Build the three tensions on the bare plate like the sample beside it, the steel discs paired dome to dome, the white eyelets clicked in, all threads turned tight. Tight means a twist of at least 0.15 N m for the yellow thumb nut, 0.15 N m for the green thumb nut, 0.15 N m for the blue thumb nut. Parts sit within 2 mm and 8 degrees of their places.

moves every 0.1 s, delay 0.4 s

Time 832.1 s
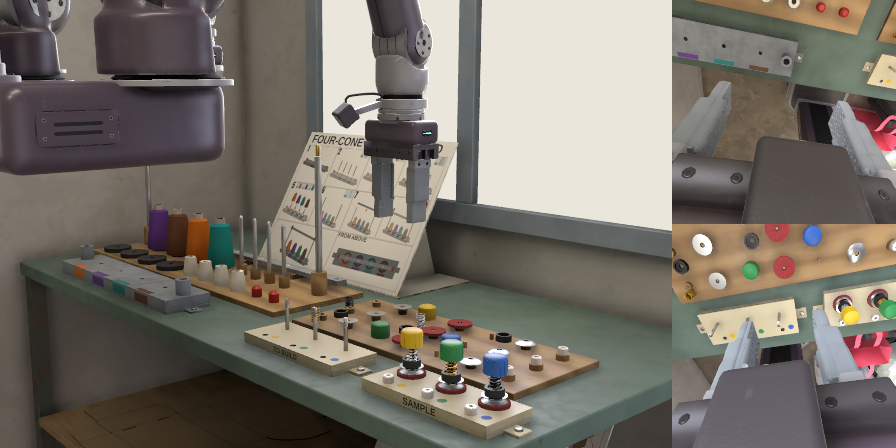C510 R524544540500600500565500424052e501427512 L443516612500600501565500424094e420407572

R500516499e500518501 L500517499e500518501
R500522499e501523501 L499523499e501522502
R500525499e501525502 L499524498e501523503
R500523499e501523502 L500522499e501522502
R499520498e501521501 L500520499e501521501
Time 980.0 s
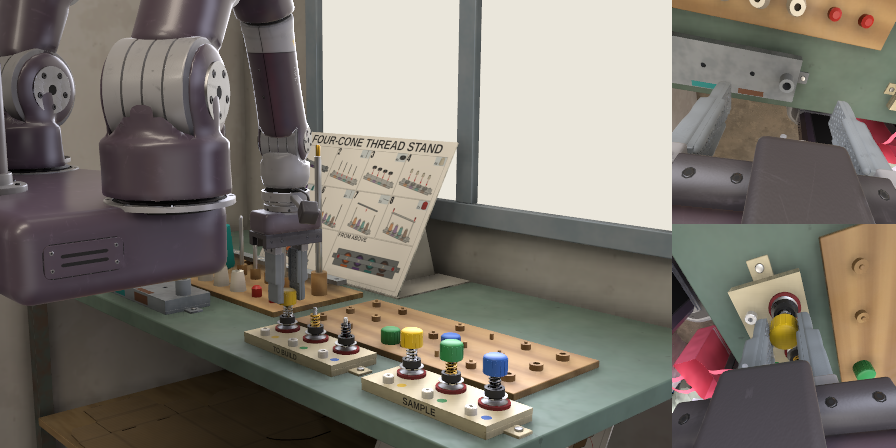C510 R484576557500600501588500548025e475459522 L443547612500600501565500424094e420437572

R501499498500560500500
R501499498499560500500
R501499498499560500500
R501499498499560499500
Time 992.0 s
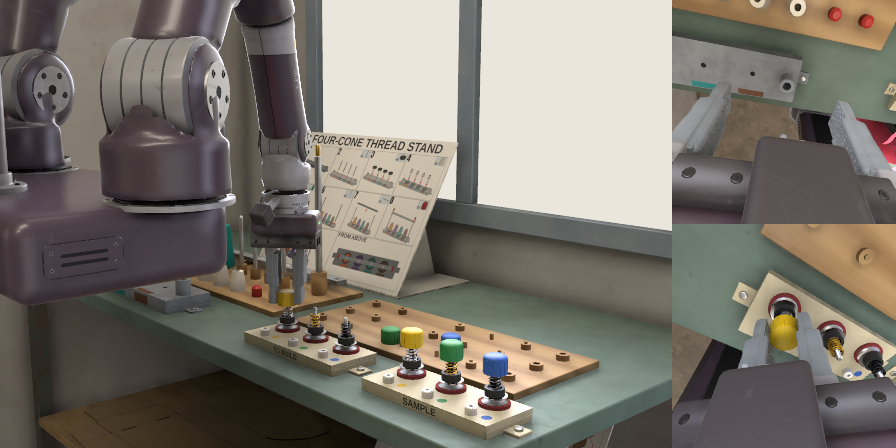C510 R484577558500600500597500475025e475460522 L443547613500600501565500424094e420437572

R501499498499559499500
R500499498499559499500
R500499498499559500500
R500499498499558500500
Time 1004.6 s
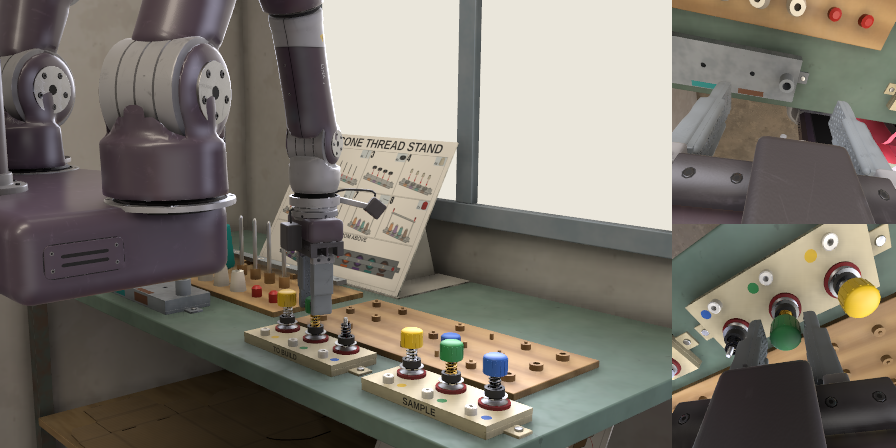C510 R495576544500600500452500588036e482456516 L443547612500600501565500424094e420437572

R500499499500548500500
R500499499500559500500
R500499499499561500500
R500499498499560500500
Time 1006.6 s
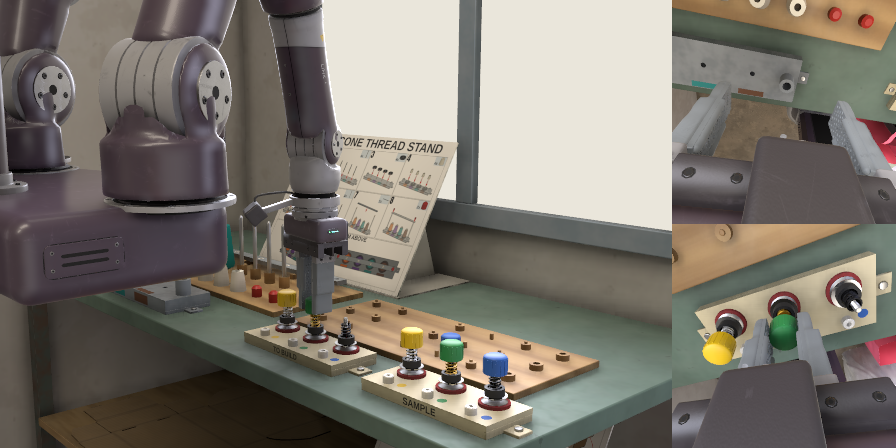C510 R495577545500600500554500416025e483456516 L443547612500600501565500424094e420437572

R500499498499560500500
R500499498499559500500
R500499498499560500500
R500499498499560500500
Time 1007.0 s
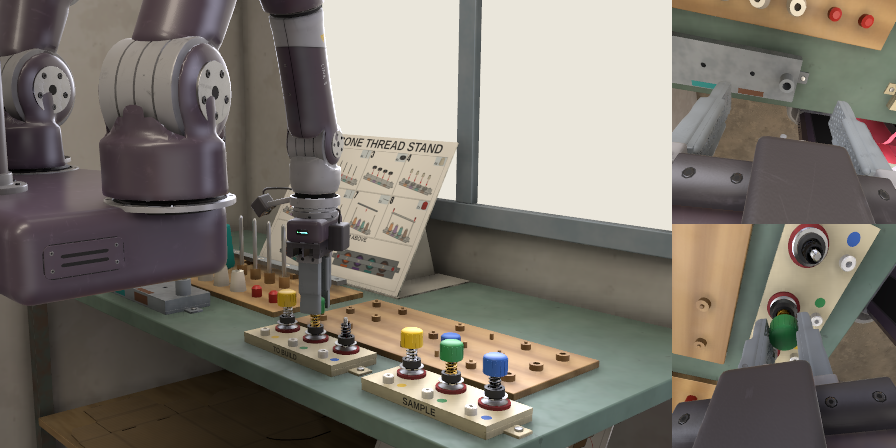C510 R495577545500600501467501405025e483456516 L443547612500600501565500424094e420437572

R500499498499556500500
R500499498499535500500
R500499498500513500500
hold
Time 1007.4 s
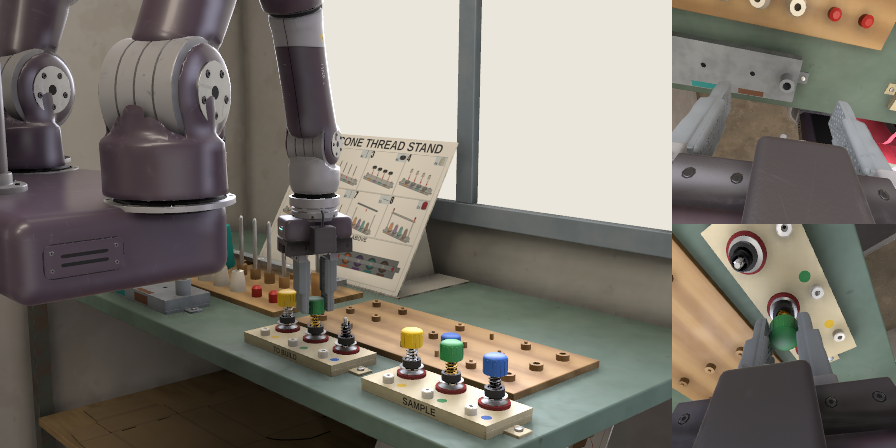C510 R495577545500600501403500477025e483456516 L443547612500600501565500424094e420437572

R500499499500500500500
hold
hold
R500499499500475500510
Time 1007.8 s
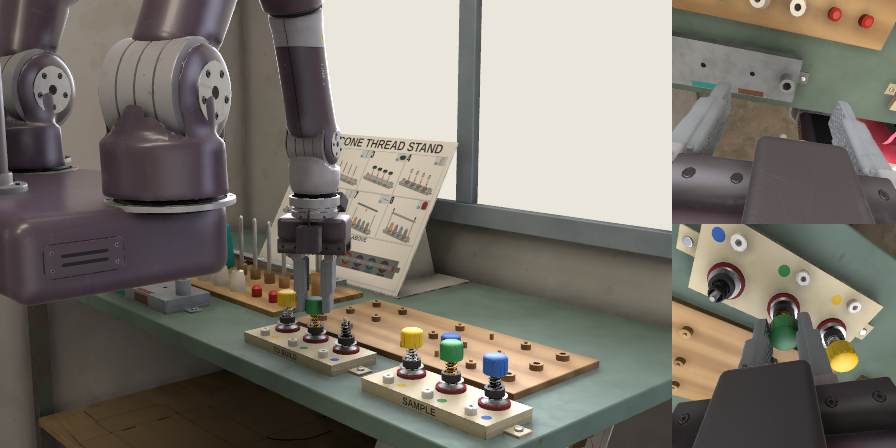C510 R494577545500600500402500519025e483456517 L443547613500600501565500424094e420437572

R500499499500450500500
R500499499500440500500
R500499499500440501500
R500499499501440501500
R500499499501439501500
R500499499500439500500
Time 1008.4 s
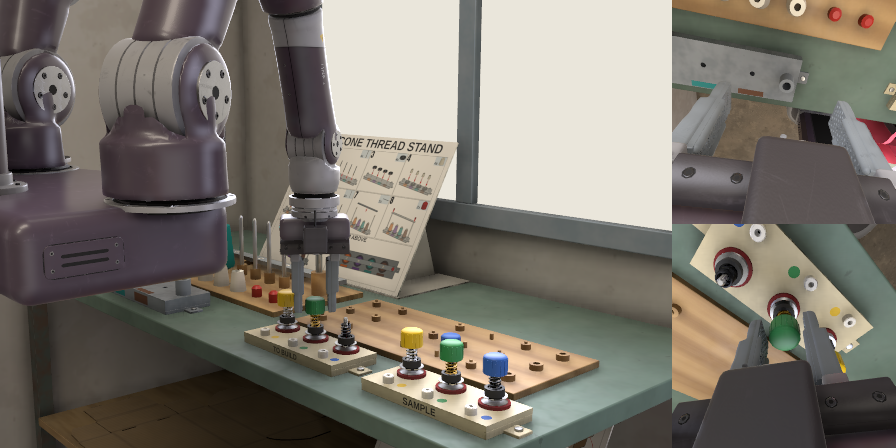C510 R495577545500600500401500484035e482456517 L443547612500600501565500424094e420437572

R500499499500440500500
R499500499501440500500
R500500499501440501500
R500499499500439500500
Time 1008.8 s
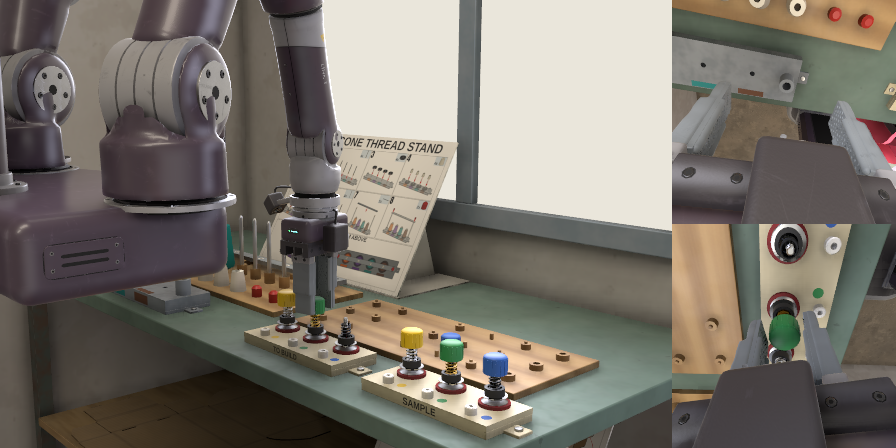C510 R495577545500600500442500419035e483456517 L443547612500600501565500424094e420437572

R500499499500439500500
R499499499500439500500
R499499498500440500500
R500499498500440500500
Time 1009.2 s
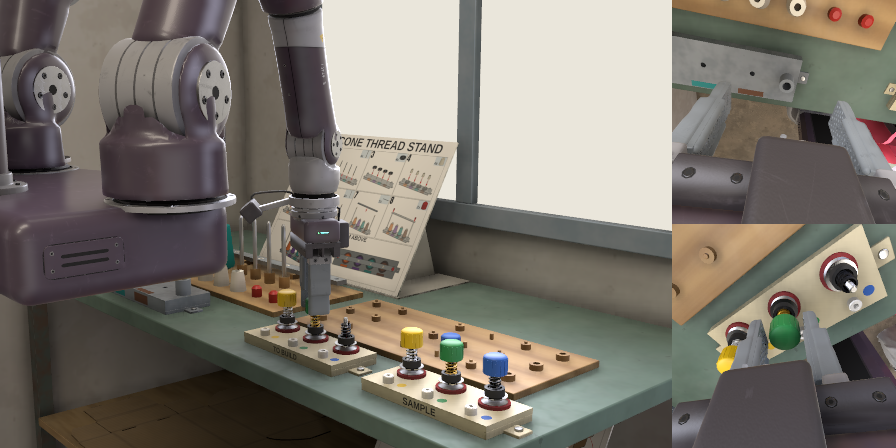C510 R494577545500600501527501404035e483456516 L443547612500600501565500424094e420437572

R500499499500440501500
R500499499500439501500
R500499499501440500500
R500499499501440500500
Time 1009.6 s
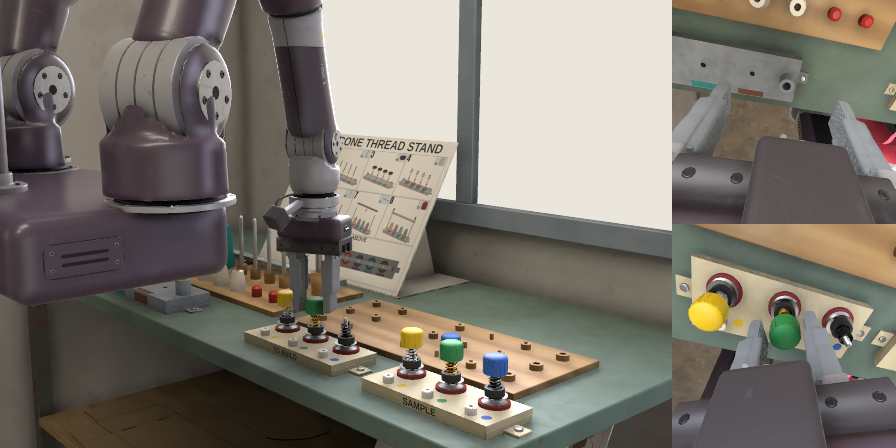C510 R494576545500600500596500472035e482456516 L443547612500600501565500424094e420437572

R499499498501440500500
R500500498500440500500
R500500499500439500500
R500499499501439500500
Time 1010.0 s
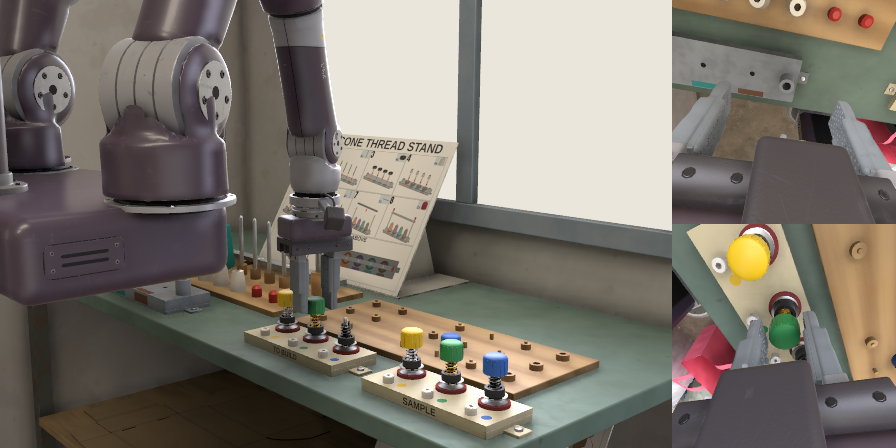C510 R494576545500600500587500549035e483456516 L443547612500600501565500424094e420437572

R500499499501439501500
R500499499500440500500
R500499499500445500464
R500499499501465500500
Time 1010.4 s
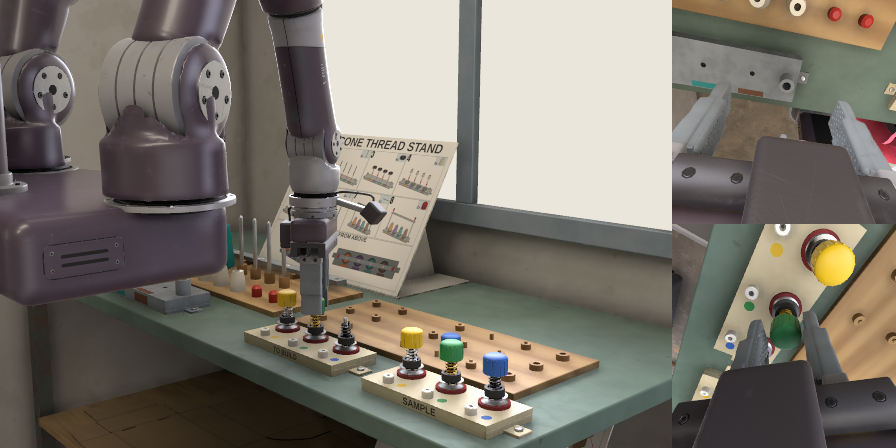C510 R494577544500600500506500600035e482456516 L443547612500600501565500424094e420437572

R500499498501492500500
R500499498500524500500
R500499498500548500500
R500499499500558500500
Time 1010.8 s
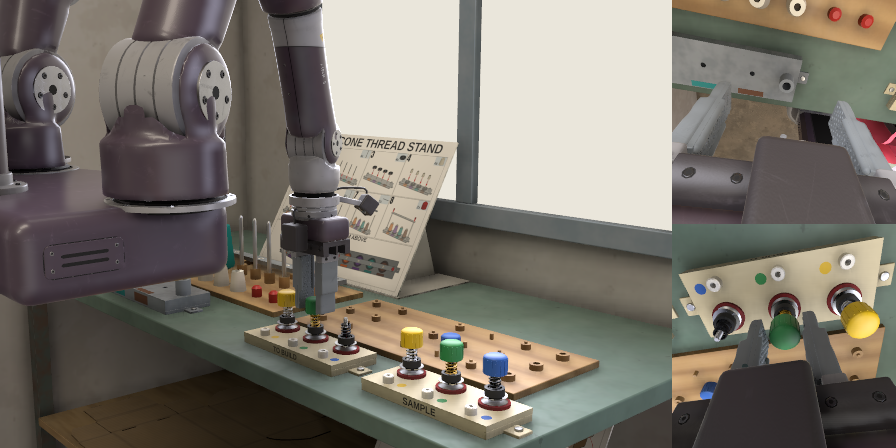C510 R494576545500600500434500575035e482456516 L443547612500600501565500424094e420437572

R500499499500560500500
R500499498500560500500
R500499498499560500500
R500499498499560500500
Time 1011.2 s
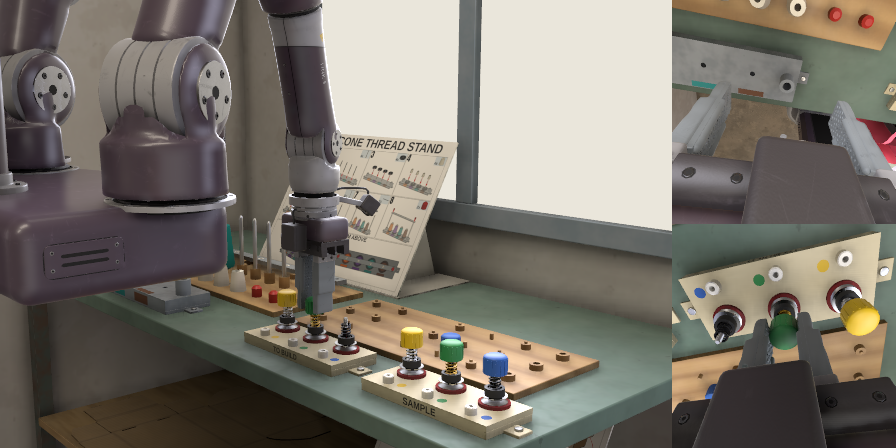C510 R494576545500600500446500584026e482456516 L443547613500600501565500424094e420437572

R500499498499560500500
R500499498499560500500
R500499498499560500500
R500499498499560500500
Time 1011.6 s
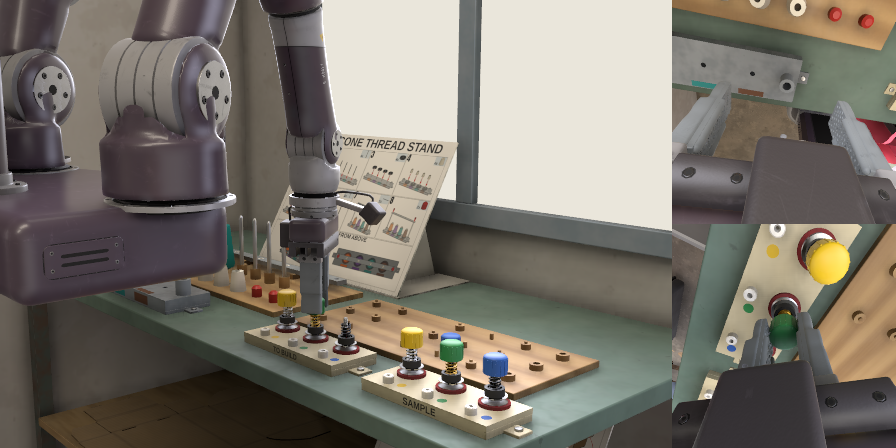C510 R494576545500600501532499595026e483456516 L443547613500600501565500424094e420437572

R500499498499560500500
R500499498499560500500
R500499498499561500500
R500499498500560500500
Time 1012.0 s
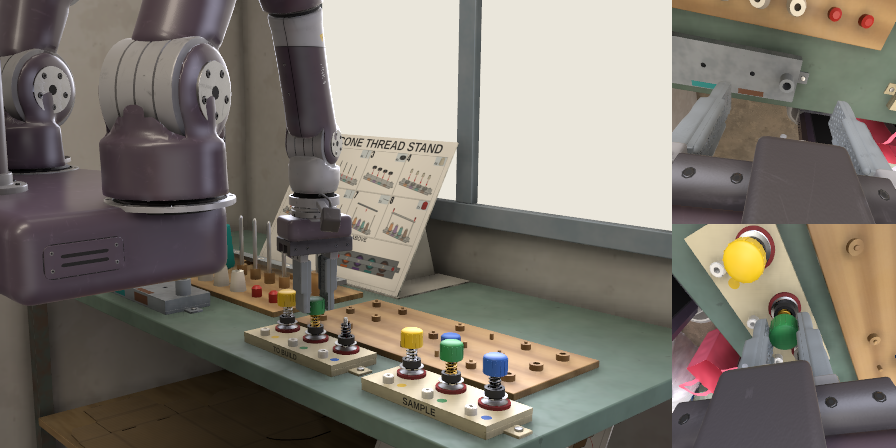C510 R494576545500600501594499534026e482456516 L443547612500600501565500424094e420437572

R500499498500560500500
R500499498500560500500
R500499498500560500500
R500500498499560500500
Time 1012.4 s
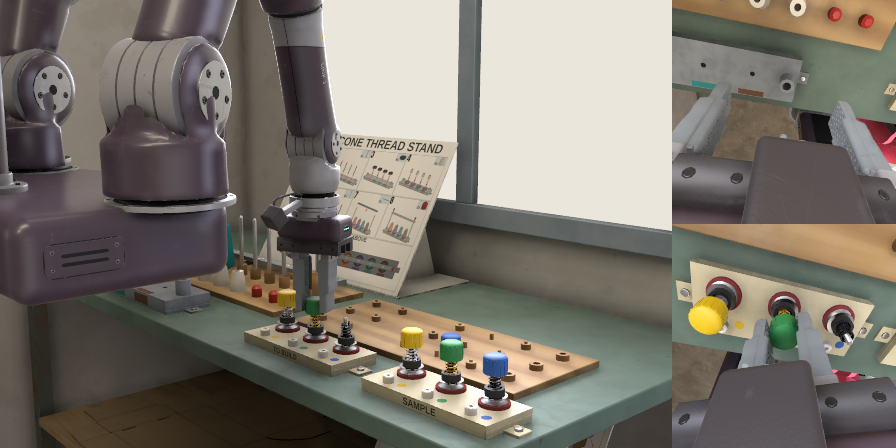C510 R495576545500600500585500447026e483456517 L443547613500600501565500424094e420437572

R500500498499560500500
R500500498499560500500
R500500498499561500500
R500500498499561500500
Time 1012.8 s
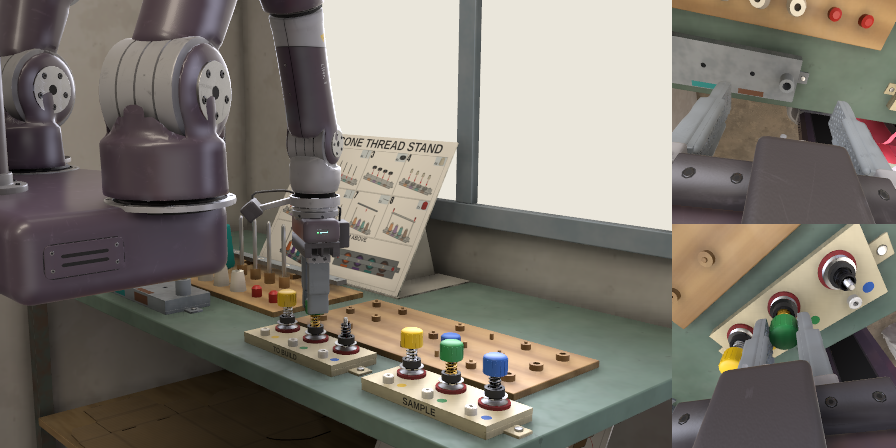C510 R495577545500600501512501401026e483456516 L443547612500600501565500424094e420437572

R500500498499560500500
R500500498499560500500
R500500498499556500500
R500500498499535500500
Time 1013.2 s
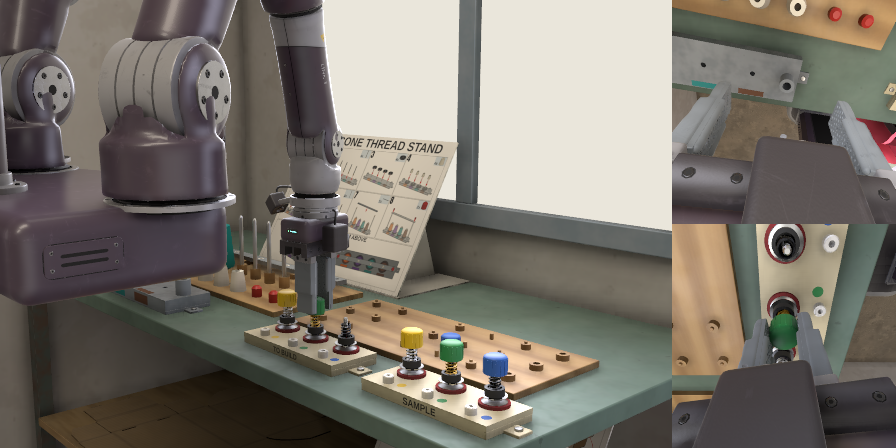C510 R495577545500600501430500428026e483456516 L443547612500600501565500424094e420437572

R500500498499513500500
hold
R500500498500500500500
hold
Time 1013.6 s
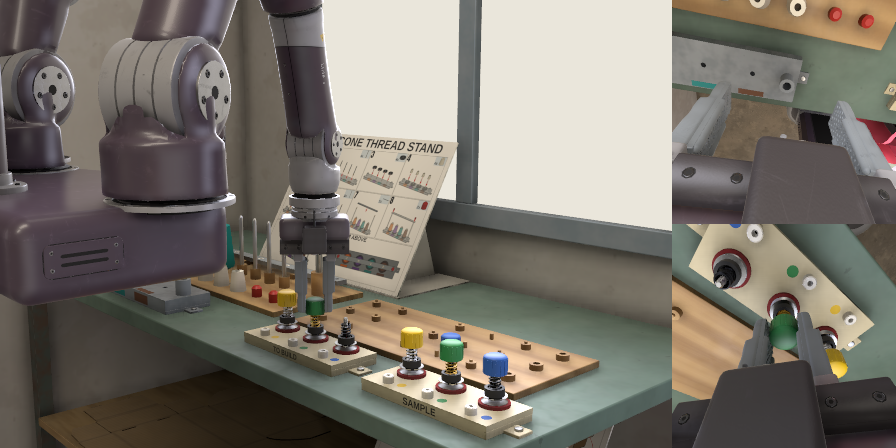C510 R494577545500600501400500507026e483456517 L443547612500600501565500424094e420437572

hold
R500499499500475500510
R500499499500450500500
R500499499500440500500
R500499499500440501500
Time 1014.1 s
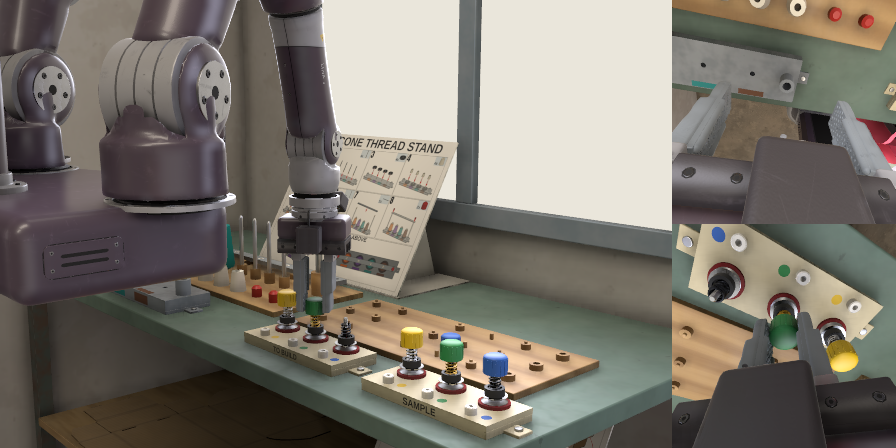C510 R494577545500600500402500519026e483456517 L443547613500600501565500424094e420437572

R500499499501440501500
R500499499501440501500
R500499499501439500500
R500499500500440500500
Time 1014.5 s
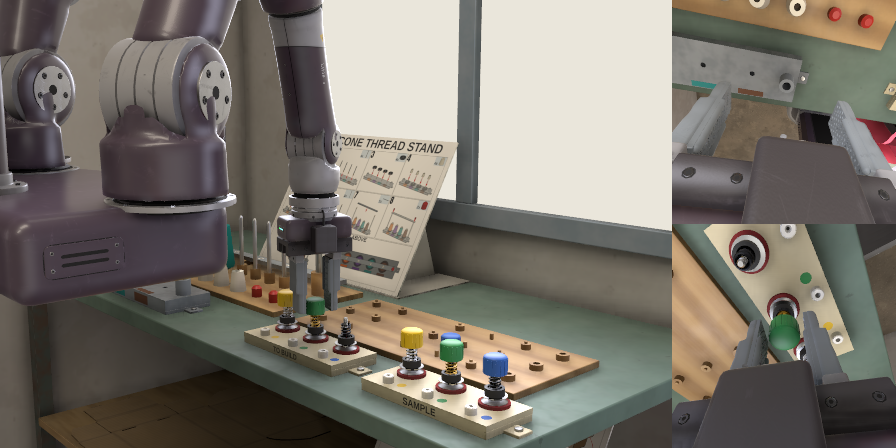C510 R494577544500600500412500452036e483456517 L443547612500600501565500424094e420437572

R500499499500439500500
R500499499500439500500
R500500499501440500500
R499500499501440501500
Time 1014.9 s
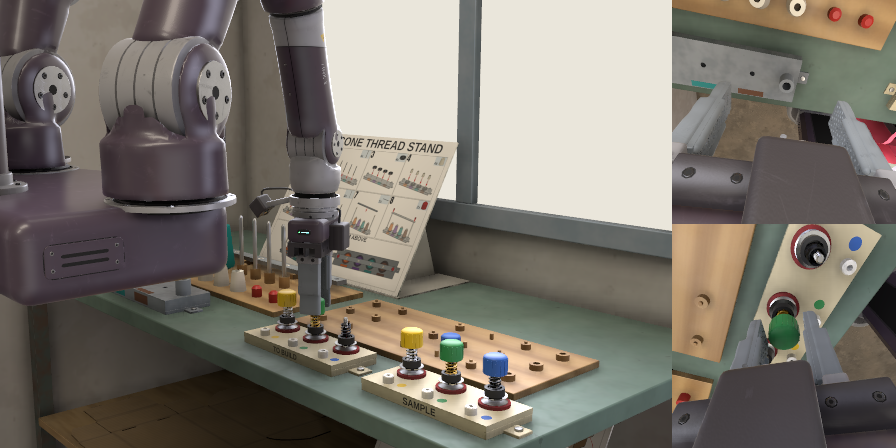C510 R495577544500600500483500401036e483456517 L443547612500600501565500424094e420437572

R499499499500440501500
R500499499500439500500
R500499499500440500500
R500499499501440500500
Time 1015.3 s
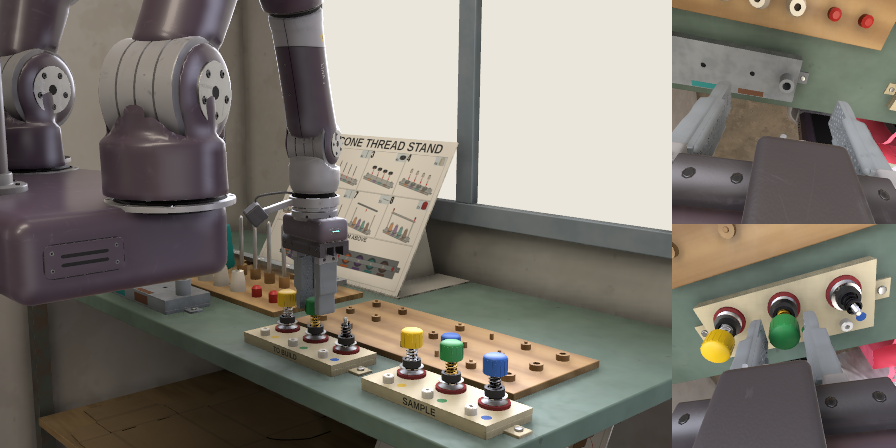C510 R495577545500600501567500426036e483456517 L443547612500600501565500424094e420437572

R500499499501439500500
R500499498500439500500
R499499498500440500500
R499499499501440500500
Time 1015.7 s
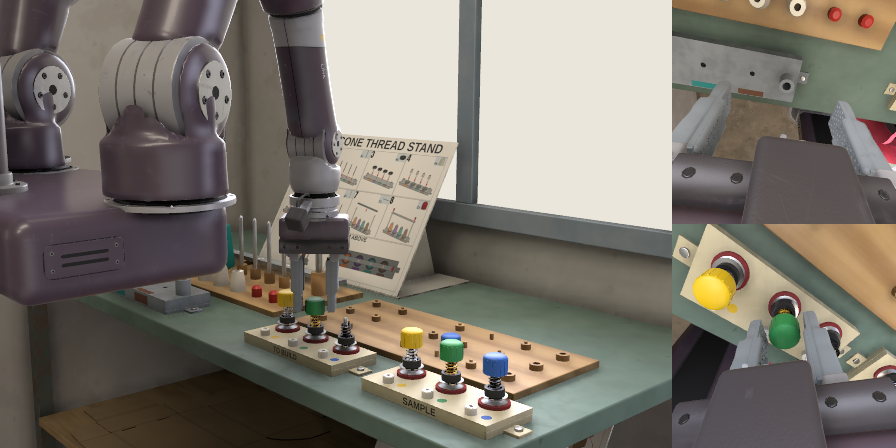C510 R494577545500600500600500505036e483456517 L443547612500600501565500424094e420437572

R500499499501440500500
R500499498500440500500
R500500498500440500500
R500500499500440500500
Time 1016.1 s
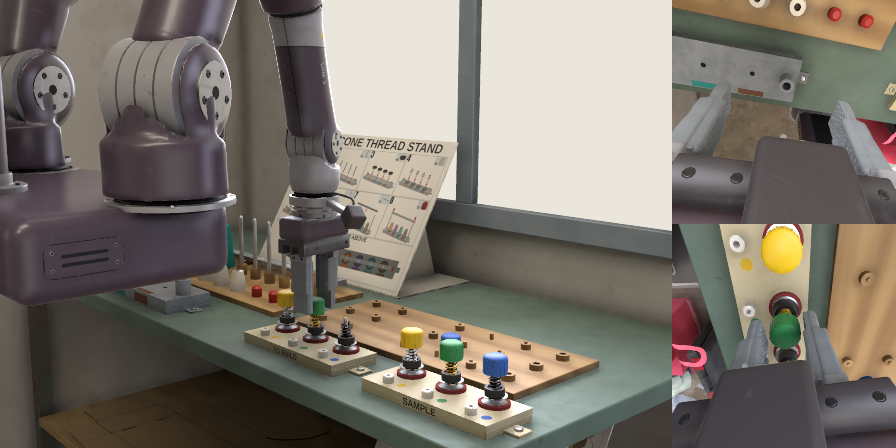C510 R494576545500600500557500582036e482456517 L443547612500600501565500424094e420437572

R500499499500440500500
R500499499501444501464
R500499499501465501500
R500499498500492500500
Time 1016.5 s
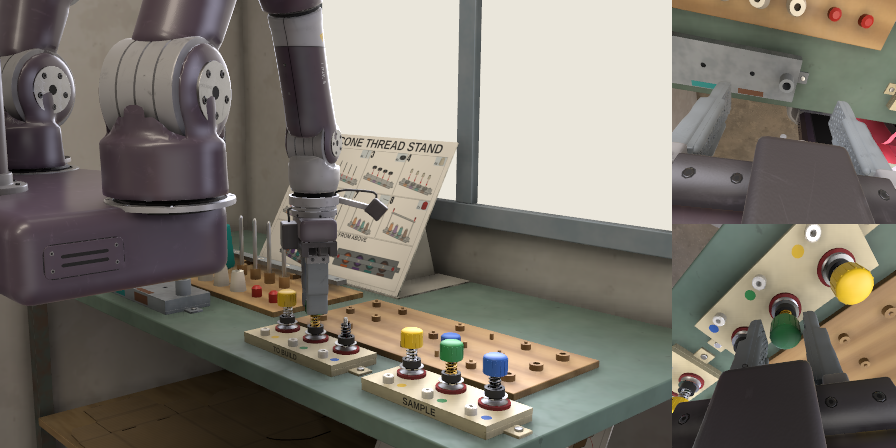C510 R494576544500600500472500596036e482456516 L443547612500600501565500424094e420437572

R500499499500523500500
R500499499500548500500
R500499499500559499500
R500499499500560499500
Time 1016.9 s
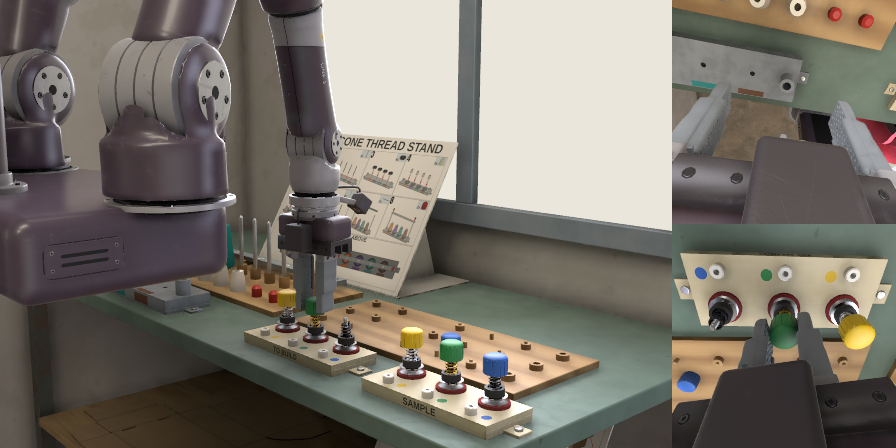C510 R494576545500600500420500560026e483456516 L443547612500600501565500424094e420437572

R500499498499560500500
R500499498499560500500
R500499498499560500500
R500500498499561500500
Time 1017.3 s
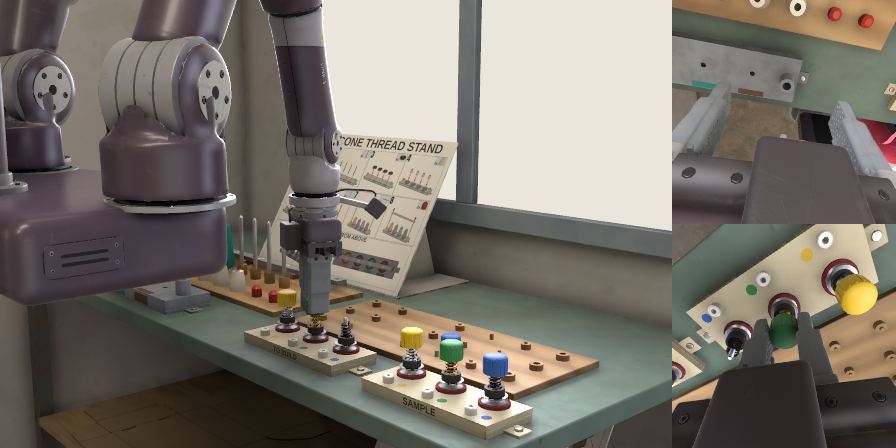C510 R494576545500600500466500594026e483456516 L443547612500600501565500424094e420437572

R500500498499561500500
R500500498499560500500
R500500498499560500500
R500500498499560500500
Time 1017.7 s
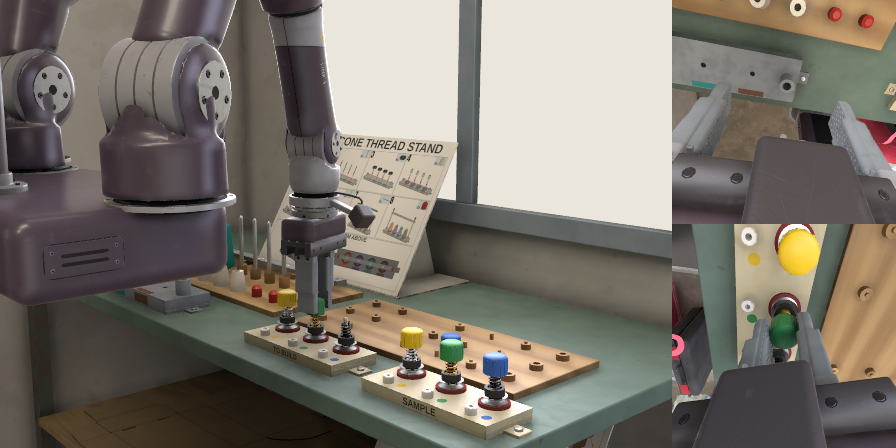C510 R494576545500600501552499585026e483456516 L443547613500600501565500424094e420437572

R500500498499560500500
R500500498499560500500
R500500498500561500500
R500500498500561500500
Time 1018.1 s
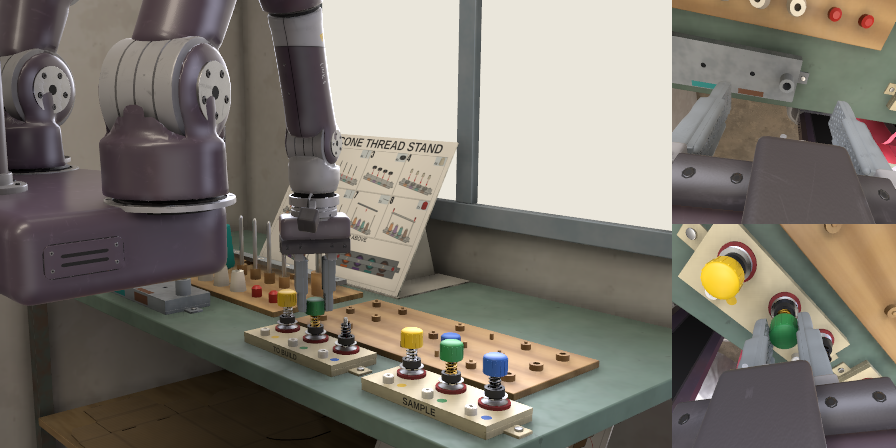C510 R494576545500600501600500501026e482456517 L443547613500600501565500424094e420437572

R500500498500560500500
R500500498500560500500
R500500498499560500500
R500500498499560500500
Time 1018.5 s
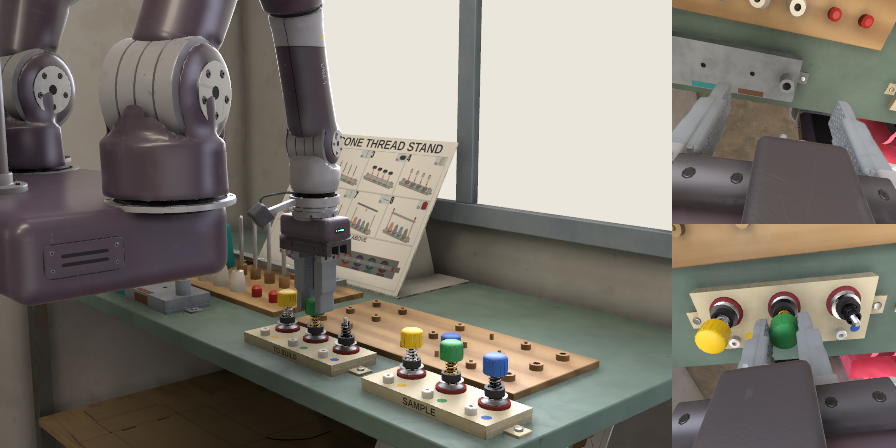C510 R495576545500600500563500423026e483456517 L443547612500600501565500424094e420437572

R500500498499560500500
R500500498499560500500
R500500498499561500500
R500500498499561500500
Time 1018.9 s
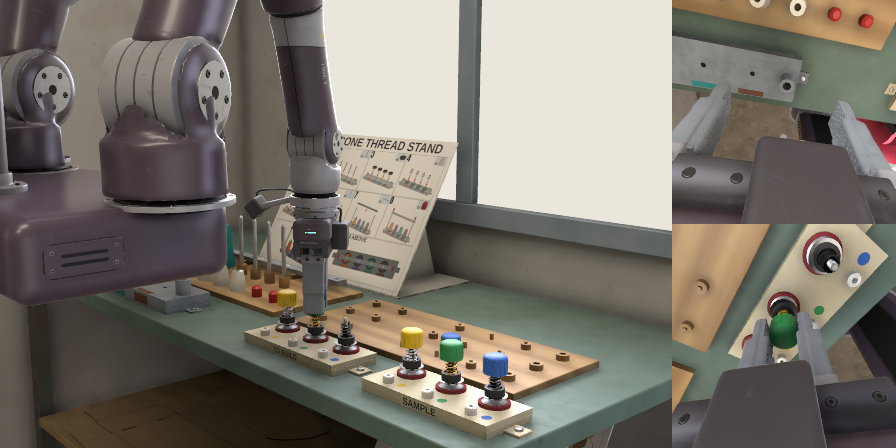C510 R495577545500600500479500402026e483456517 L443547612500600501565500424094e420437572

R500500498499561500500
R500500498499556500500
R500500499499535500500
hold
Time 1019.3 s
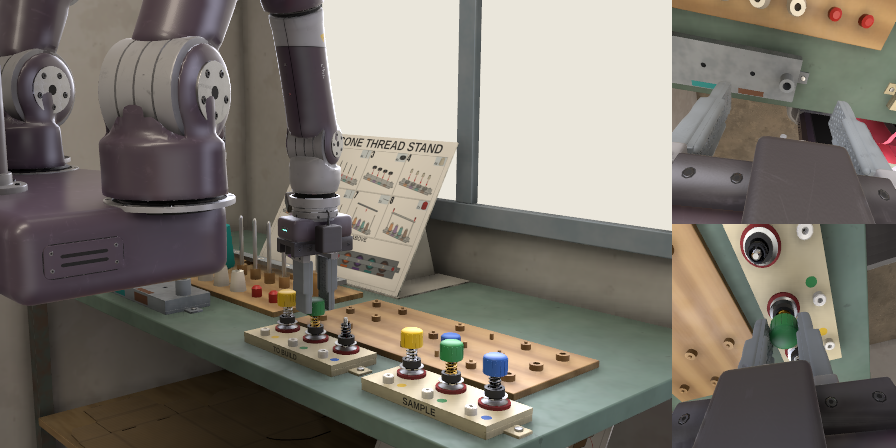C510 R495577545500600501410500456026e483456517 L443547612500600501565500424094e420437572

R500500499500502500500
hold
R500500499500496500510
R500500499500475500500
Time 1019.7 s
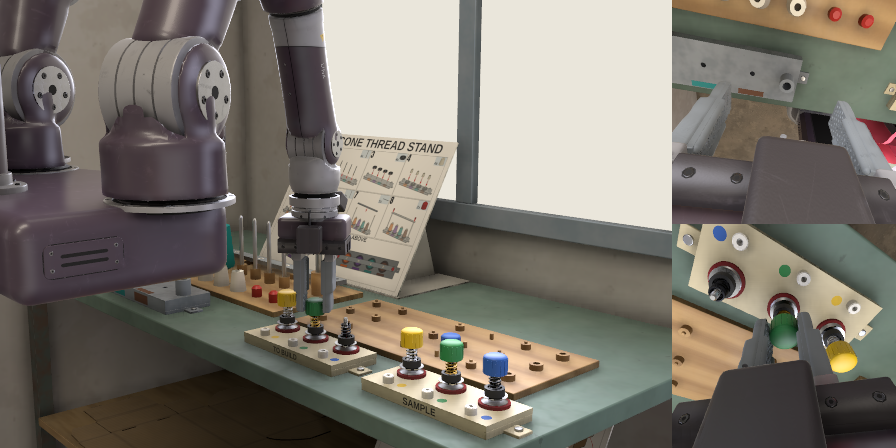C510 R494577545500600500402500519026e483456517 L443547612500600501565500424094e420437572

R500499499501452500500
R500499499501442500500
R500499499500440500500
R500499499500440500500
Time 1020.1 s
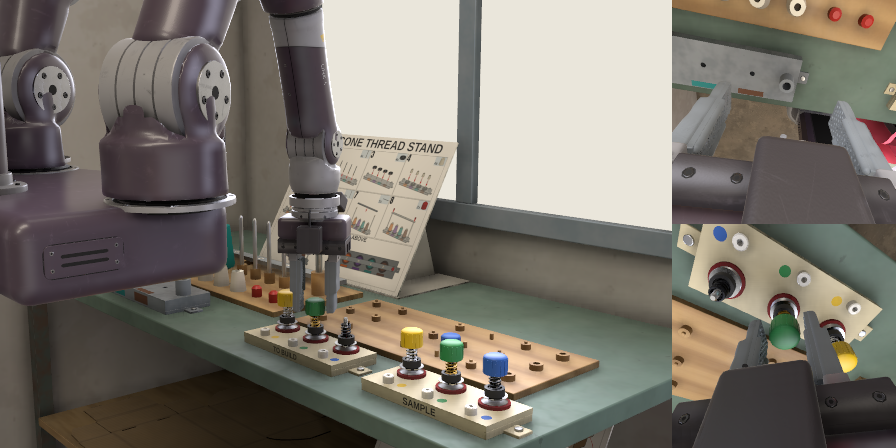C510 R494577545500600500401500513036e483456517 L443547612500600501565500424094e420437572

R500499499500440501500
R500499499500440501500
R500499499501440501500
R499499499501440500500
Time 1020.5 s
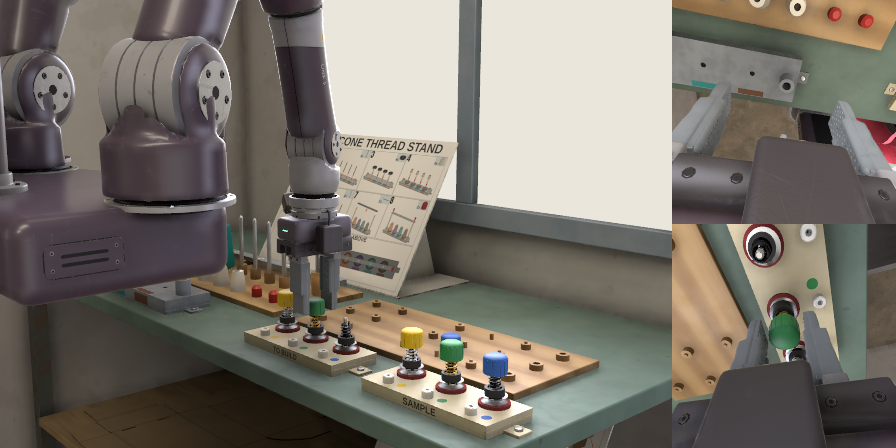C510 R495577545500600500418500442036e483456517 L443547612500600501565500424094e420437572

R499500499501440500500
R500500499500440500500
R500499499500439500500
R500499499500440500500
